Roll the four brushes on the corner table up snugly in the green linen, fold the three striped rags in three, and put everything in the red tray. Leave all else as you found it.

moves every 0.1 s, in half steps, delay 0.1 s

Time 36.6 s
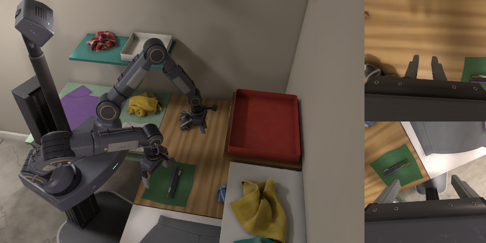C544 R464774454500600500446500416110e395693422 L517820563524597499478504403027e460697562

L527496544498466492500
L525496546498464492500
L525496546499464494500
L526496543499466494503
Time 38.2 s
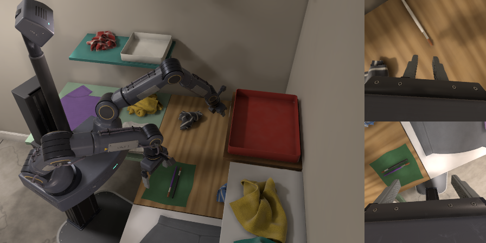C544 R464774454500600500446500416110e395693422 L542825600533589533569501428030e478717550

L526522538508470493500
L527522537508470490500
L525522537508468490500
L522520533506468491500
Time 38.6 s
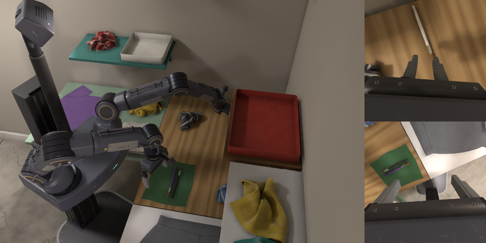C544 R464774454500600500446500416110e395693422 L548830609529585544583500445030e484731544

L521518531506470491500
L519516531506470491500
L518514526506470491500
L516512523506472491500
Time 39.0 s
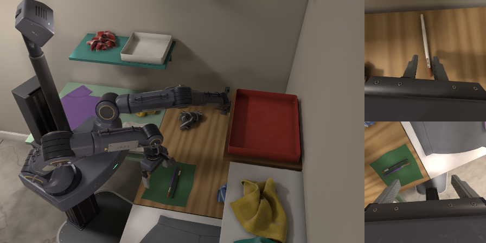C544 R464774454500600500446500416110e395693422 L554835615522581554594497465030e488746541

L508506514504482495500
hold
hold
hold
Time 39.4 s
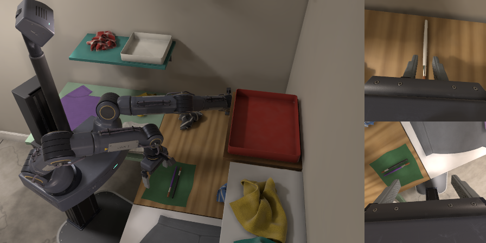C544 R464774454500600500446500416110e395693422 L556837619517579559598495479030e489756543

hold
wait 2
L496496498
hold
hold
